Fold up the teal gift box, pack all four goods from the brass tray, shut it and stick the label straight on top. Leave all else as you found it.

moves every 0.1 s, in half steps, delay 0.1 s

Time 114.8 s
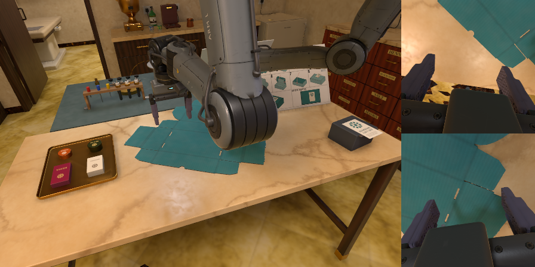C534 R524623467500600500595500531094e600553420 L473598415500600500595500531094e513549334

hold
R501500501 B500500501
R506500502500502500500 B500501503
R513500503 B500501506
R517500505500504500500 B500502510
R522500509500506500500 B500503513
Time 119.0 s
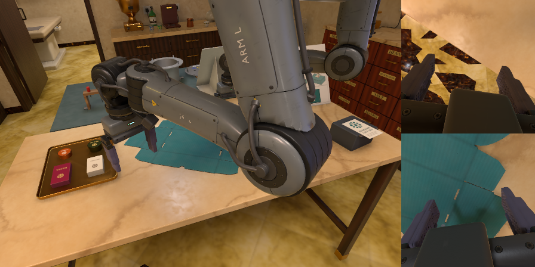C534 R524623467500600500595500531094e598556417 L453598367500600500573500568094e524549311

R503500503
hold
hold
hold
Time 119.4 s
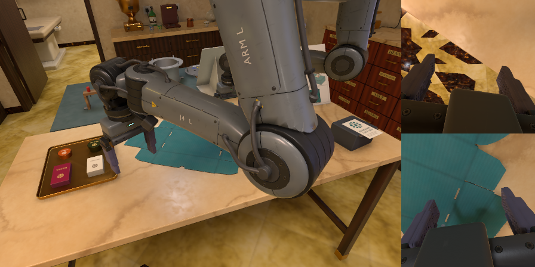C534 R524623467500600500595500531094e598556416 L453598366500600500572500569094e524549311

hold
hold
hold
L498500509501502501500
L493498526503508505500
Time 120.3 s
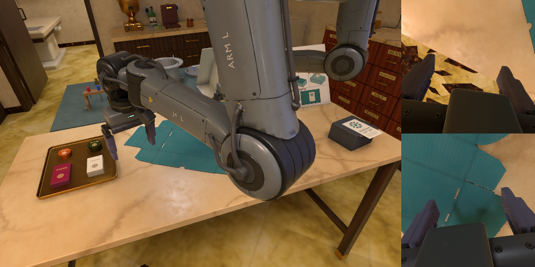C534 R524623466500600500595500531094e598556416 L450596379492600505582503557094e519550312

L488476625514546523500e440516522
L498472638516554527500e432514525
L512468647517560529500
L527466647519564530500
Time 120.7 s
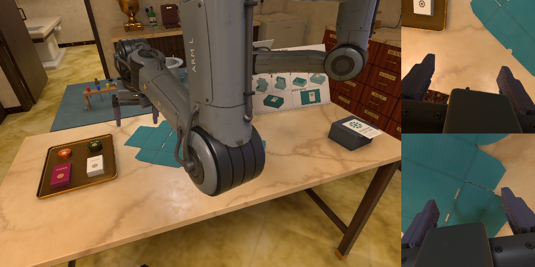C534 R524623467500600500595500531094e598556416 L448591407479595521596516524094e505554316

L545470642516570530500
L561480627513574530500e408494534
L574494606510576528500e401486533
L581512575504578525500e404478530
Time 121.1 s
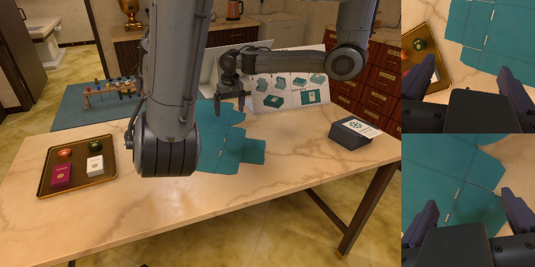C534 R524623467500600500595500531094e598556416 L459586437474586543589539475094e484554323

L580534542499578523500e407470527
L570552511491576519500e409464527
L554562487485572516500e414458531
L538562472482566514500e421454532
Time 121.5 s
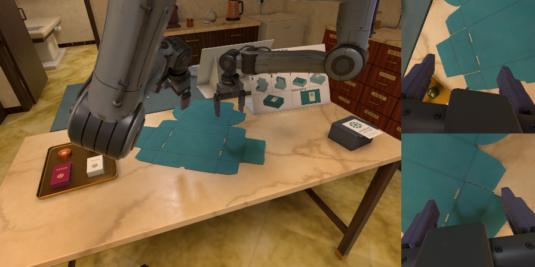C534 R524623467500600500595500531094e598556416 L474594444488585551553549431094e462547330

L522560463481558510500e428452533
L503558454478552507500e435452534
L484556443475546507500e441450530
L468550434473538506500e445448526
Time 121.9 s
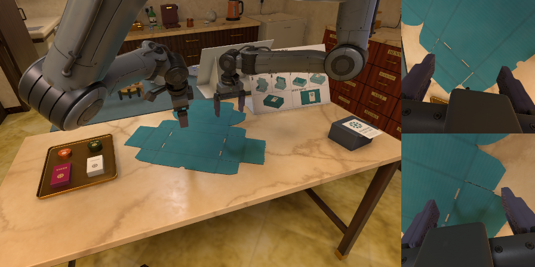C534 R524623467500600500595500531094e598556416 L477607435500592540515539409094e445537337

L455544428472532507500e452450521
L447536427472526507500e459452519
L445528427472520504500e465456515
L443520431475516504500e471460512
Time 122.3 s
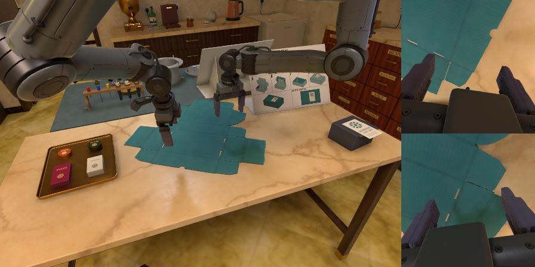C534 R524623467500600500595500531094e598556416 L467616419502598520491520402094e434526341

L447514439478512504500e475466510
L453510450482508502500e482472508
L464504462486504504500e486478506
L474502472489502503500e490486505
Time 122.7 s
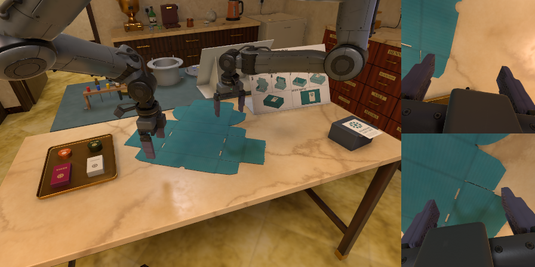C534 R524623467500600500595500531094e598556416 L456619406501600504483504402094e429518343

L489502485e496494502
L497500495
hold
hold
R468498493500516500500 L513508533504506498476
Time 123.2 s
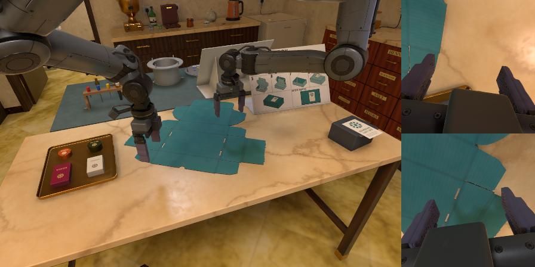C534 R524623467500600500595500531094e598556416 L454619403500600500482500402094e427516343

R434498487500536500500 L531522565507512498500
R405496483500548500500 L550542576507512498500
R394498478500556500500 L566556570507510498500
R395516476500556500500 L565556547
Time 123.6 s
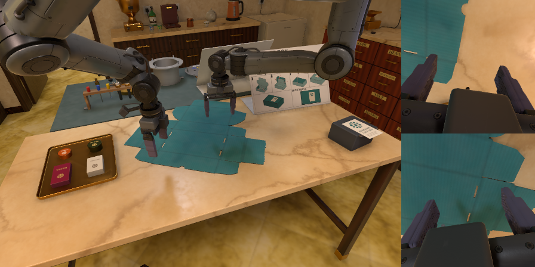C534 R511623464500600500600500508094e590556421 L460624415501600504476504403080e432520352

R410536481500548500500 L550546525
R447552488500528500500 L526526510
R483556495 L509508502
R501536499
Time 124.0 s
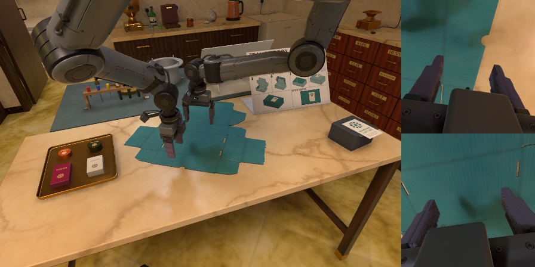C534 R492630460501600500596499474094e573555426 L471634422502600506474506404070e440527360

R501510499
hold
R500500500
R501504501 L500502500
